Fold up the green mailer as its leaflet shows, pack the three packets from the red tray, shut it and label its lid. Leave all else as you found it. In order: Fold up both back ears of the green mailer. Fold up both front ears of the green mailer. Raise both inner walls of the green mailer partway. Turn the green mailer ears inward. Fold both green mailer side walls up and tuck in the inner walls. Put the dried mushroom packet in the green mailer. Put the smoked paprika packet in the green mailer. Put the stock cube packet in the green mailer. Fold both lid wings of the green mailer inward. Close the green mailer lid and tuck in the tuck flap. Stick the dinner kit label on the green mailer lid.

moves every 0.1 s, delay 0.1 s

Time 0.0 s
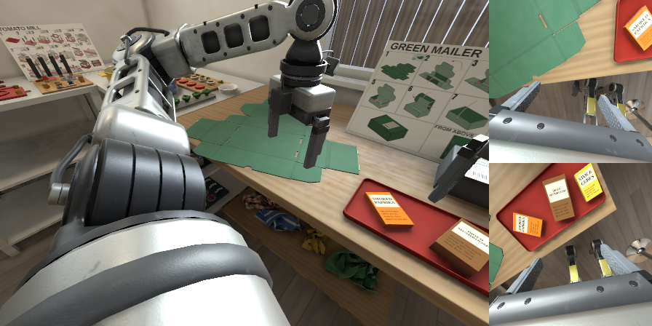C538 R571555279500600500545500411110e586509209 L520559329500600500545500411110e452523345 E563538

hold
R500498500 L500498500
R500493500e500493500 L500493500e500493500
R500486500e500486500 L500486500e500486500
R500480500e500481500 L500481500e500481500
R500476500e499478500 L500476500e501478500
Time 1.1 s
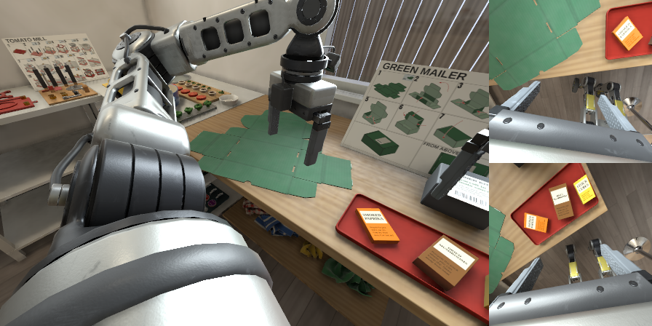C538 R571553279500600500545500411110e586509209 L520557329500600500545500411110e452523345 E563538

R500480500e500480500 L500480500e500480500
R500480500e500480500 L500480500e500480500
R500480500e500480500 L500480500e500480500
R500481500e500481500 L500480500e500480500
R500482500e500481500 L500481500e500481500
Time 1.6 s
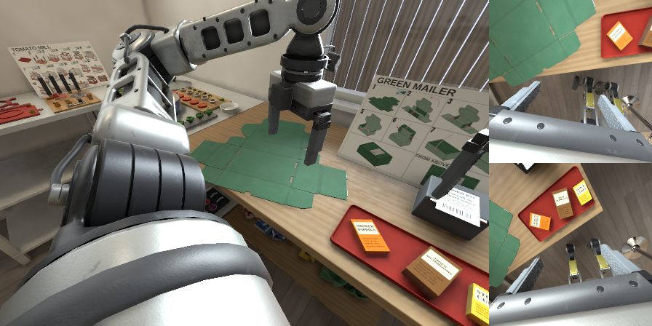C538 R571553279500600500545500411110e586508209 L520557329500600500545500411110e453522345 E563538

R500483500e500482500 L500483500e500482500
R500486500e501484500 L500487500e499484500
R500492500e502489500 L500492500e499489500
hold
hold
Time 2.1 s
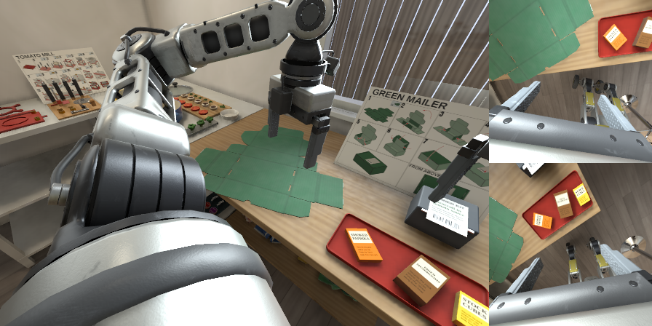C538 R571555279500600500545500411110e586510209 L520559329500600500545500411110e452523345 E563538

hold
hold
hold
B500500501
B500500506
B500500513
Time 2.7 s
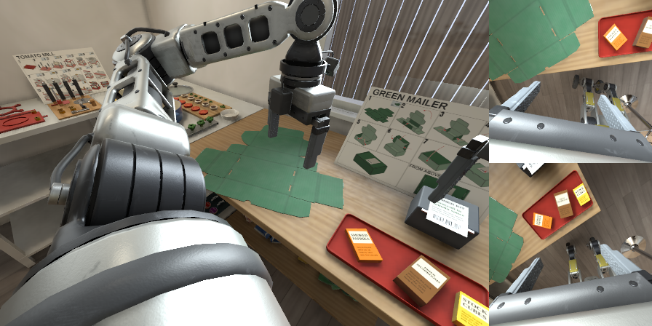C538 R571555279500600500545500411110e586509209 L520559329500600500545500411110e452523345 E563538

B500500519
B500500525
B500500532
R499500501 L499500500 B500500538
B500500544
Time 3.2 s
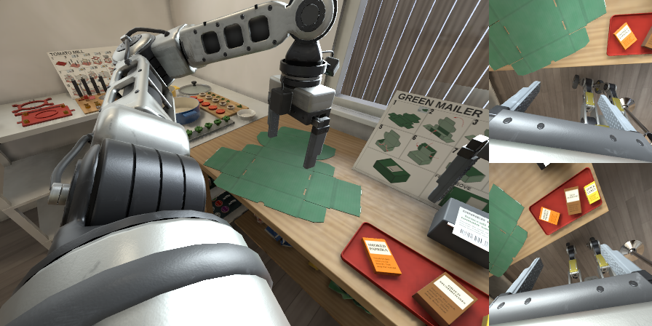C538 R571555279500600500545500411110e586509209 L520559329500600500545500411110e452523345 E563538

B500500549
B500500554
B500500559
B500500564
B500500568
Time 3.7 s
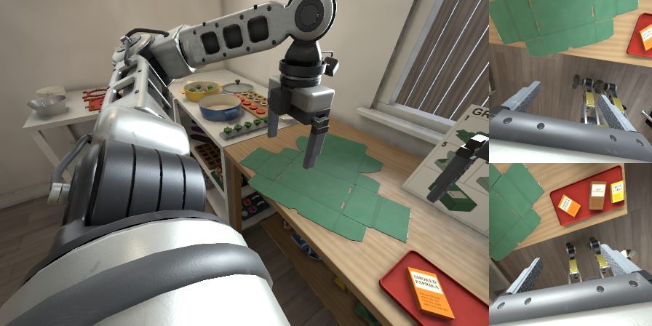C538 R570555279500600500545500411110e586509209 L520559329500600500545500411110e452523345 E563538

L499500500 B500500572
B500500575
B500500577
B500500579
B500500581
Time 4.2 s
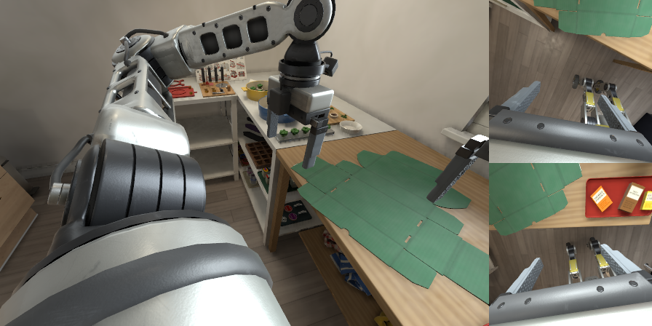C538 R570555279500600500545500411110e586509210 L519559329500600500545500411110e452524345 E563538

B500500583
B500500583
B500500583
B500500583
B500500582
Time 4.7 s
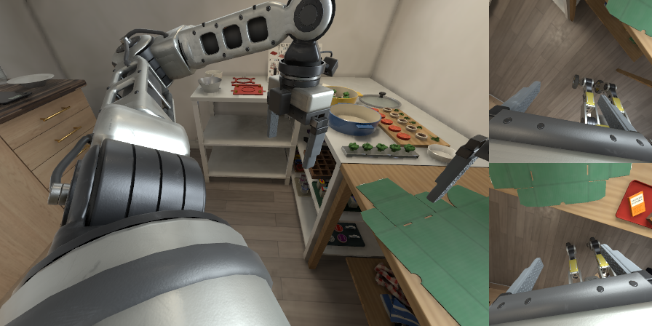C538 R570555279500600500545500411110e586509209 L519559329500600500545500411110e452524345 E563538

B500500581
B500500579
B500500577
B500500573
B500500570
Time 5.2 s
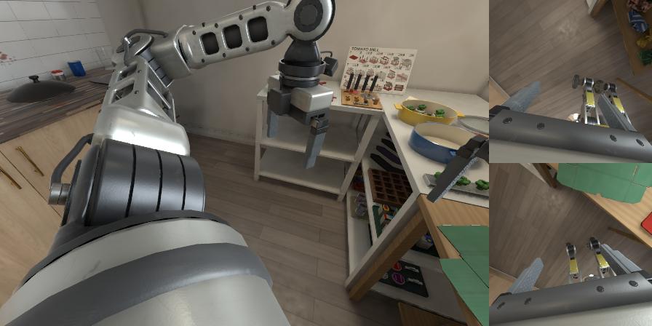C538 R570555279500600500545500411110e586509209 L519559329500600500545500411110e452524345 E563538

B500500566
B500500562
B500500558
B500500553
L501500500 B500500547
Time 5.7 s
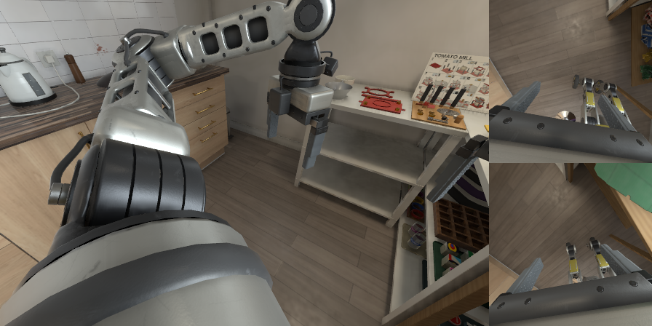C538 R570555279500600500545500411110e586509207 L519559329500600500545500411110e454524346 E563538

B500500541
B500500536
B500500530
B500500523
B500500517
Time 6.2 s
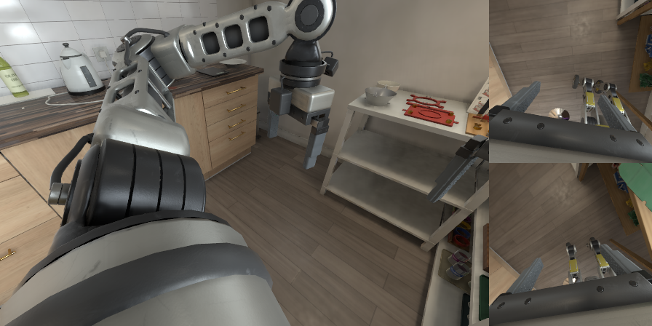C538 R570555279500600500545500411110e586509209 L520559329500600500545500411110e452523345 E563538

R501500499 L501500500 B500500511
hold
B504500500
B512500499
L501500500 B521500500
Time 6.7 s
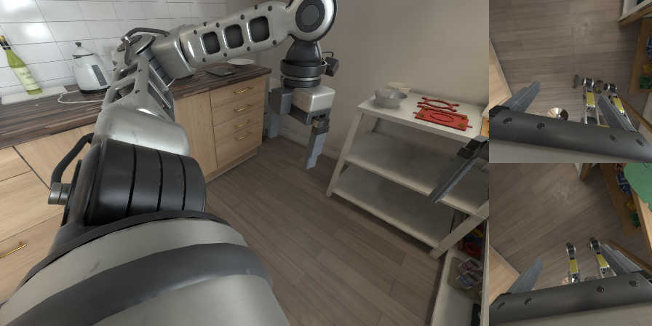C538 R571555279500600500545500411110e587509209 L520559329500600500545500411110e453523345 E563538

B530500501
B538500501
B545500500
B551500500
B556500500
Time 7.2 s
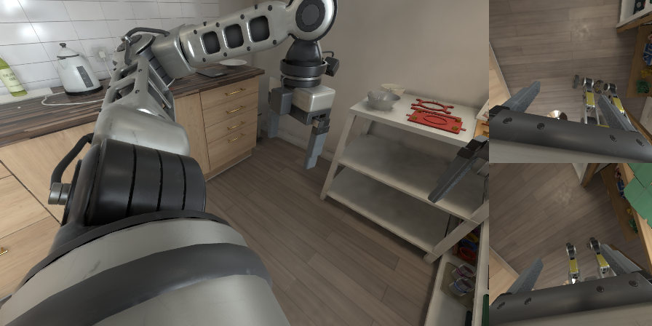C538 R571555279500600500545500411110e586509209 L520559329500600500545500411110e452523345 E563538

B561500501
B564500501
B567500500
B568500500
B569500500
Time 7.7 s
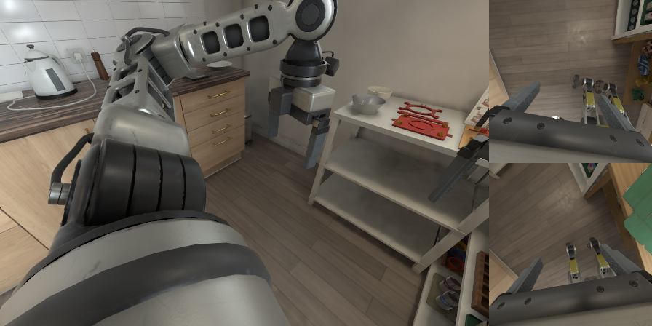C538 R571555279500600500545500411110e586509209 L520559329500600500545500411110e452523345 E563538

B568500501
B566500501
B563500500
B559500500
B554500500
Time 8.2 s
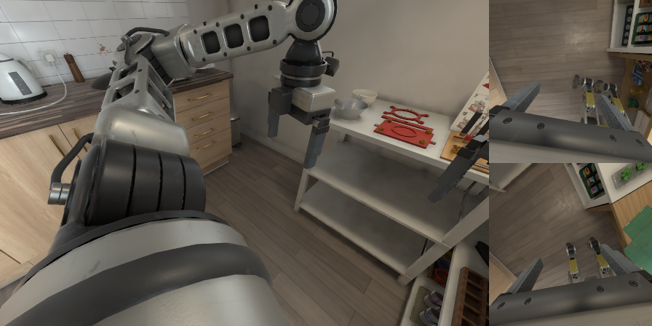C538 R571555279500600500545500411110e586509209 L520559329500600500545500411110e452523345 E563538

B548500501
B542500500
B534500500
B526500500
B518500500
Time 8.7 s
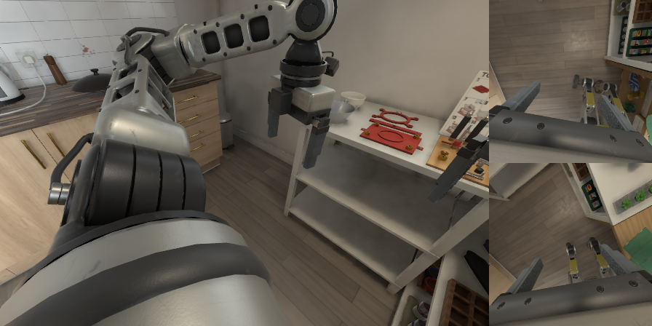C538 R570555279500600500545500411110e586509209 L520559329500600500545500411110e452523345 E563538

B509500500
B502500499
B500500493
B500500485
B500500476
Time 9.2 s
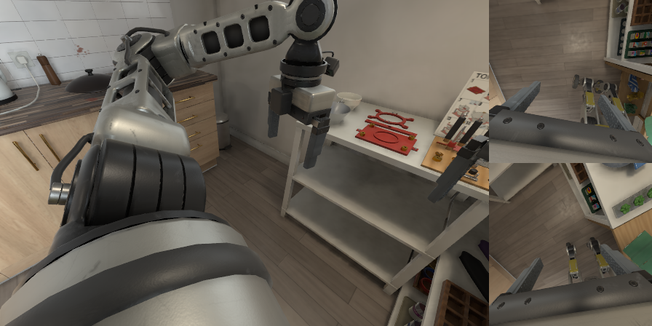C538 R571555279500600500545500411110e586509209 L520559329500600500545500411110e452523345 E563538

R501500499 L501500500 B500500468
B500500461
L501500500 B501500455
B501500448
B500500441
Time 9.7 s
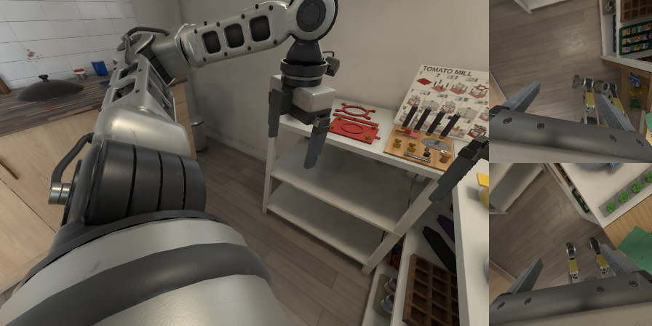C538 R571555279500600500545500411110e586509209 L520559329500600500545500411110e452523345 E563538

B500500436
L500500499 B500500432
R501500500 B500500428
B500500424
R500500499 B500500421
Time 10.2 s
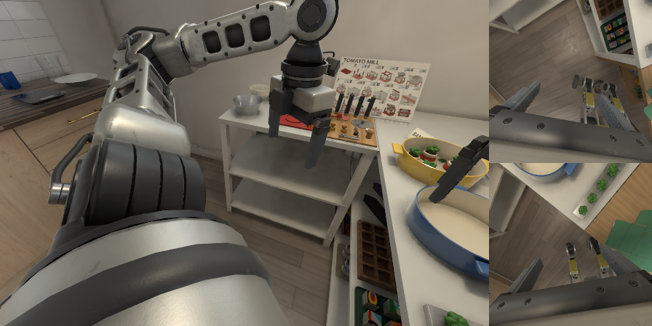C538 R571555279500600500545500411110e587509212 L520559329500600500545500411110e449523344 E563538

B500500419
B500500419
B500500419
B500500419
B500500420
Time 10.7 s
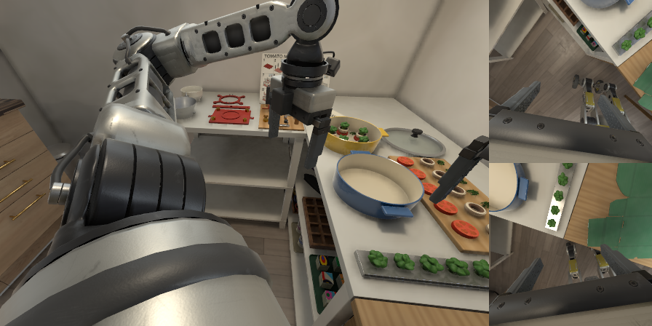C538 R571555279500600500545500411110e586509209 L520559329500600500545500411110e453523345 E563538

B500500423
B500500426
B500500430
B500500434
B500500439
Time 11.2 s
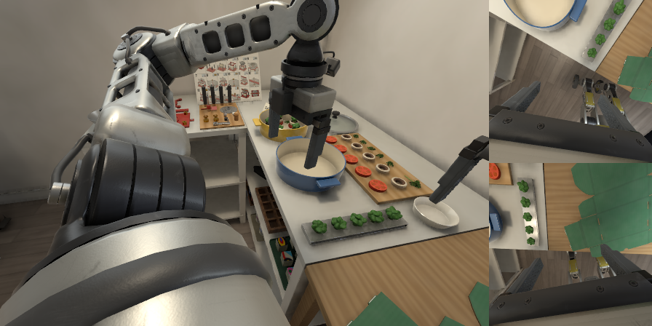C538 R571555279500600500545500411110e587509211 L520559329500600500545500411110e449523344 E563538

B500500445
B500500452
B500500458
B500500465
R499500501 B500500473
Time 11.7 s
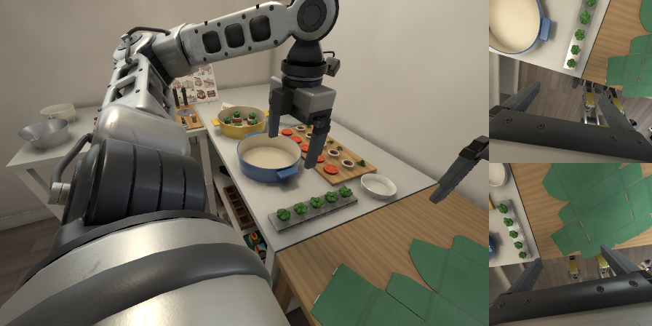C538 R571555279500600500545500411110e586509209 L520559329500600500545500411110e453523345 E563538

L499500500 B500500481
B500500489
L499500501
hold
hold
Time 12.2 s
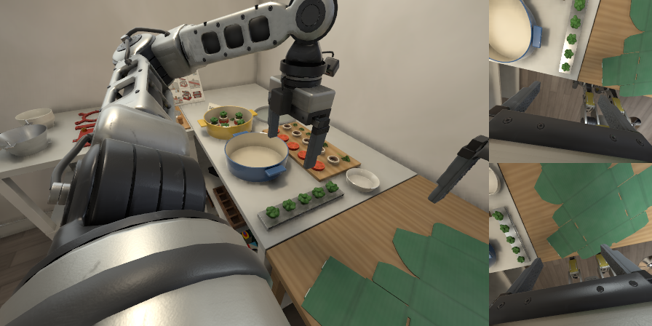C538 R571555279500600500545500411110e586509209 L520559329500600500545500411110e452523345 E563538

hold
hold
E490501
E468504
E436507
E404510
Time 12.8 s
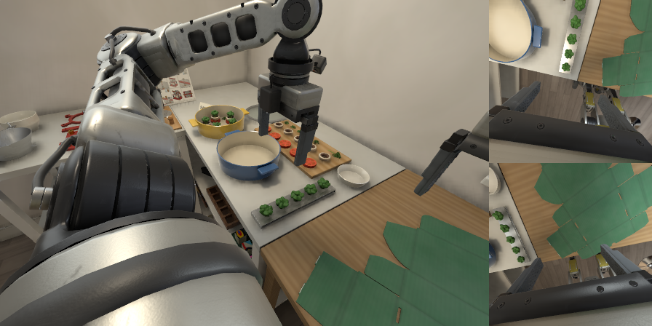C539 R564554287500600500555500416110e587509220 L508559331500600500555500417110e439523339 E557539

E377513
E360515
E353516
E357516
E373514
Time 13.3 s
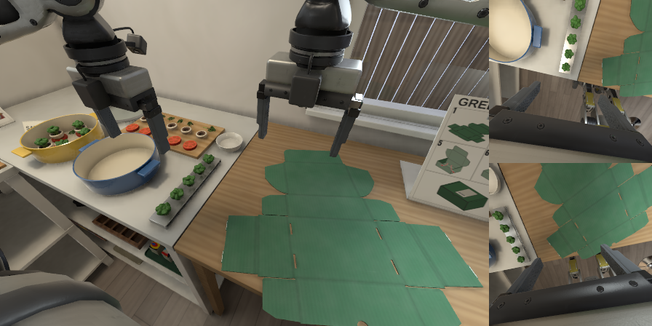C543 R505552316500600500597500474110e568507281 L434557311500600500597500475110e377521271 E515543

E398511
E432508
hold
hold
hold
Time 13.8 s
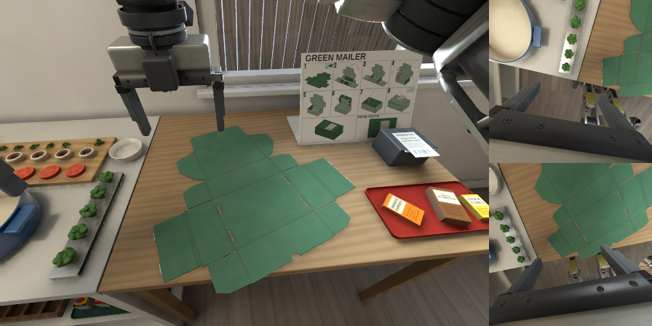C546 R471551313500600500599500511110e542506304 L407556282500600500599500512110e369520224 E493546

hold
hold
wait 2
R518513514500498500460 L511514510500497500460
R535527528500495500460 L521527520500494500460
R543533534500494500460 L526532524500494500460
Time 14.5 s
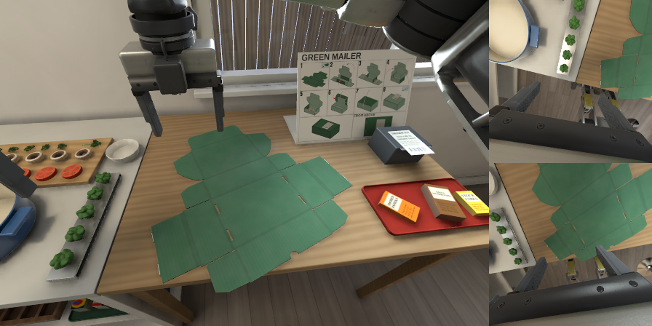C546 R479557319500600500599500515070e549510306 L411562286500600500599500516080e370517229 E493546

R542532533500494500460 L525532524500494500460e508489533
R541531531500494500460 L524532523500494500460e510490536
R541531532500494500470 L525532524501493500460e512492537
R542531532500494500500 L526532524501493500470e513500538
R542531532500494500500 L525532523501494499500e515504538
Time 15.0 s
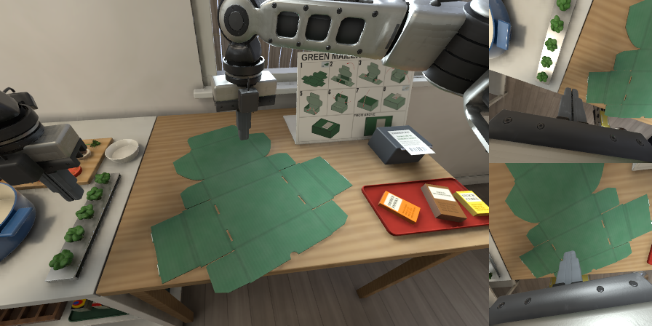C546 R502574336500600500596500527000e568521307 L425579299499600500596501528000e376512248 E493546

R541531533500495500500 L525531524500494499500e517505538
R541531533501495499500 L525531524500493500500e520505538
R541531532501494499500 L525532524501493500500e522507536
R541531532500494500500 L525532524501493500500e523510534
R541531532500494500500 L524532523501494500500e525511532
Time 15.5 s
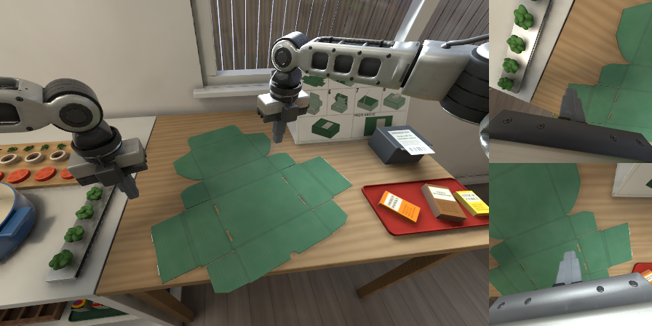C546 R524592354500600500593500537000e577530305 L439597312500600500592501540000e387516269 E493546

R541532532500494500500 L523534521501495500500
R539534530501494500500 L519537517500496500500
R533537527501495500500 L516538513500497499500
R518539516501497500500e488518503 L510529507
R502537505 L504519503
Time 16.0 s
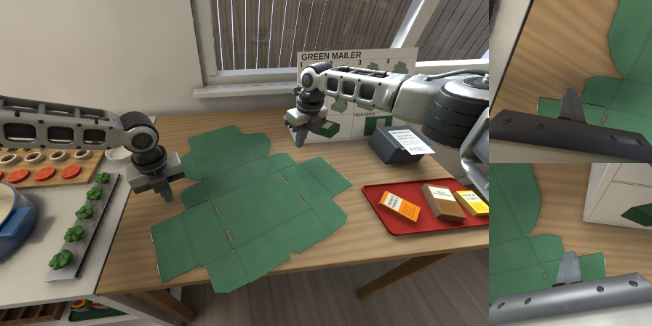C546 R543611368500600499589501545000e574541305 L448616320500600499589500546000e399526281 E493546

R497527500 L501512501501500500500
R497517499 L499509500
R499508500 L499505500
R499502500500499500500 L500502500
hold
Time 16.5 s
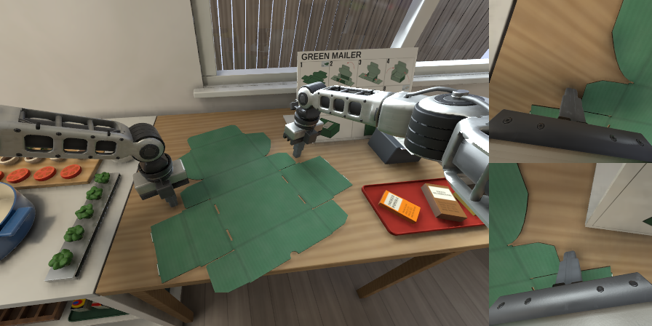C546 R542620369500600500589500546000e572545306 L449620321500600500589500546000e400528283 E493546

hold
hold
R499503500 L500503500
R499504500 L500504500
R499505500
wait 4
R493503498 L507503504e509499506
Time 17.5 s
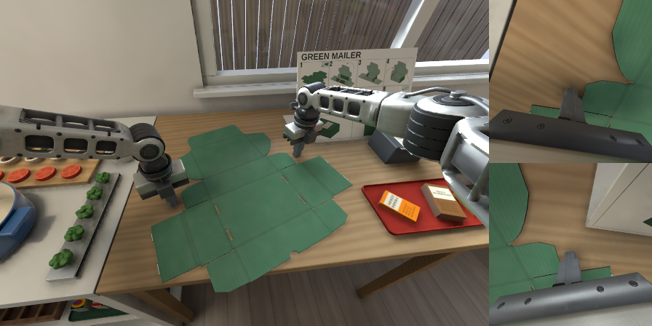C546 R542620369500600500589500546000e571545306 L449620321500600500589500546000e400528283 E493546

R487502496 L512502508
R487502496500501500500 L510502512500501499500
R491502498500503500500 L500501513500503500500
R494502499499506501500 L493501520501506500500
R495502499499508501500 L489501526501508500500
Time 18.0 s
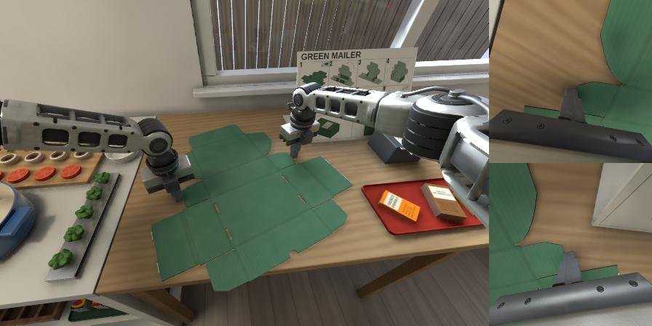C546 R539619368501600500591499542000e570545306 L450619327499600500591501542000e403529285 E493546

R495502499500507501500 L490501525500508499500
R496501499500506501500 L493501520500506500500
R496496499 L497496512501503500500
R495491499 L500490506501501500500
R493483498 L504483502
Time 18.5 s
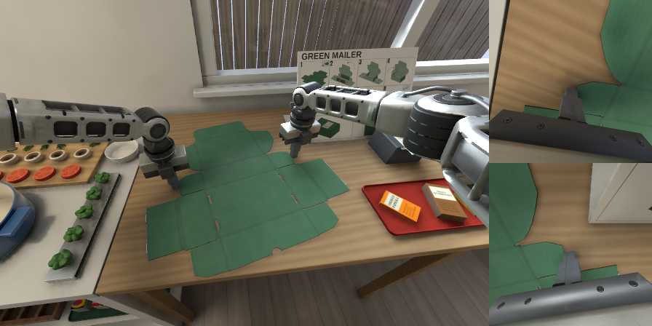C546 R539618367501600500594499534000e572544306 L446618335500600499594501534000e405530286 E493546

R491479497 L507479502e501487500
R487477496 L512477503e506486503
R485480495 L514480504
R494496498 L504496500
R507514502 L492514496
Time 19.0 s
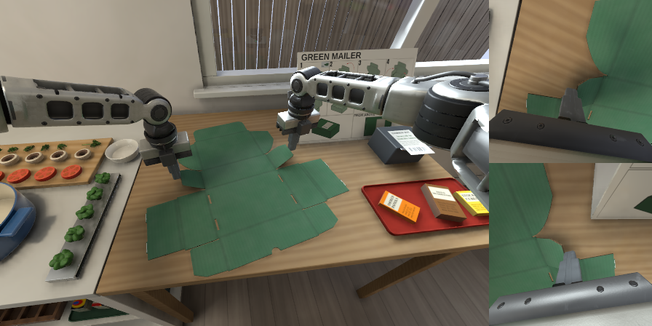C546 R536609367501600500594499533000e573540306 L449609336499600500594501534000e406526287 E493546

R515526505 L483527493
R516528506 L483529493
R503518501 L497519498
R488506496e496499500 L511505504
R489493496 L511492504
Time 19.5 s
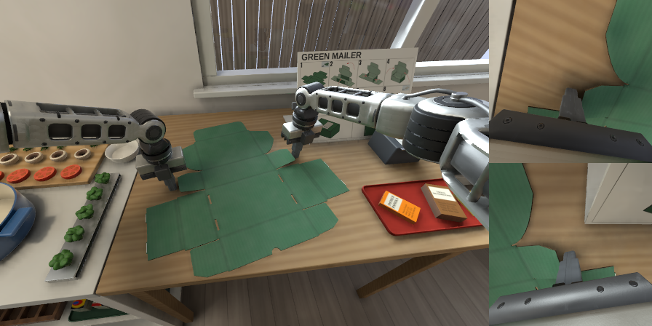C546 R539620367500600500594500534000e571545306 L446620335500600500594500534000e405532286 E493546

R495483499 L505484501
R492478498 L507478502
R487478495 L512477505e506486502
R481479493 L520480507e514487506
R476482491 L525482509500500499500
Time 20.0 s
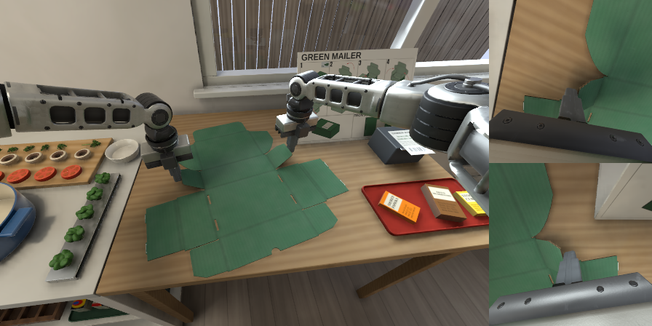C546 R534610366500600500594500534000e572541306 L451610336500600500594500534000e406527287 E493546

R472487490498500505500 L528488509501500495500
R471494490496500510500 L529494510503500491500
R473501491495500513500e499505499 L527501509505500487500
R475506491495500516500e501510499 L524505509506500484500
R478510492494500517500e502516497 L522509508506500482500
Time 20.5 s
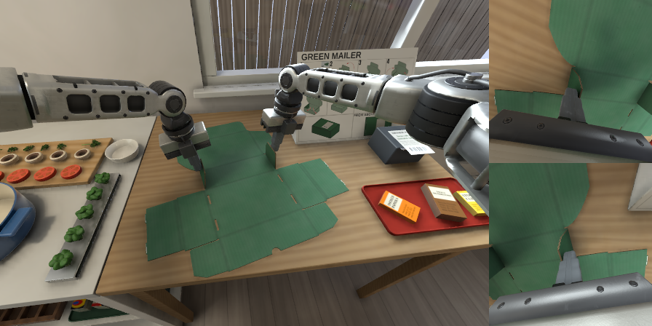C546 R518607360481598493592520533000e571541307 L467607342519598507592480533000e410529289 E493546

R481513494494501517500e501518497 L521513507506501482500
R482515494494500517500 L518516506506501484500
R484516494495500515500 L516516506505500486500
R488515496497500510500 L511514504504499489500
R493513498498500506500 L506512502503500494500
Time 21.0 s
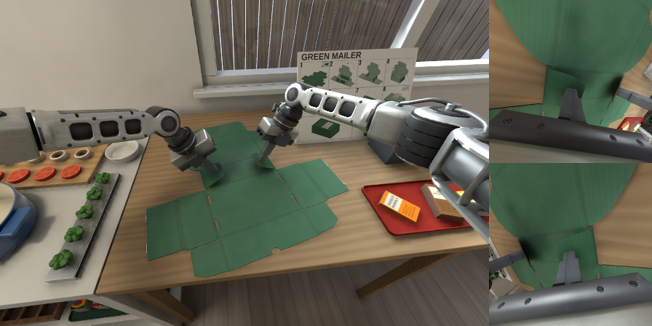C546 R509614357455588484583548529000e570551305 L476614345545588516583452530000e406541286 E493546

R497509499 L503509501501500497500
R499506499 L502507500
R499503500500500500500
R500501500500500499500 L500501500500500501500
R505493502502500495500 L495492498498500506500
